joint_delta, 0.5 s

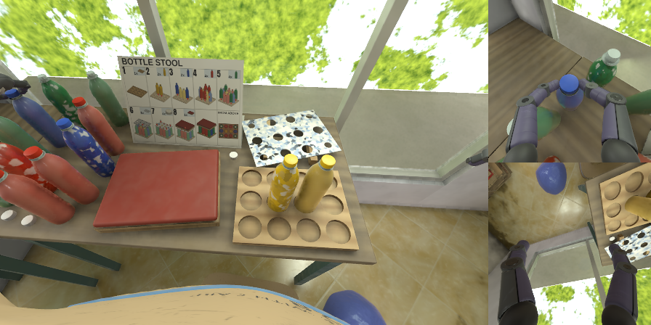R joints 159 54 -135 119 -84 29 70, 331 -402 1128, 14 -5 -99, 29 96 0, 126, tips 0 -74 146, 0 74 147. L joints 102 63 -124 43 -34 -6 -146, 515 793 1022, 53 55 -65, 72 -69 0, 27, tips 0 22 146, 0 -22 147. Torso joints 527. Base. Head 9 53. Camera 92 13 1389, 59 9 -80, 16 -99 0

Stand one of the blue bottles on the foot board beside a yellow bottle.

Rt500500500i500500500 L501501500501499500499482t500485495i500523491 B500500500
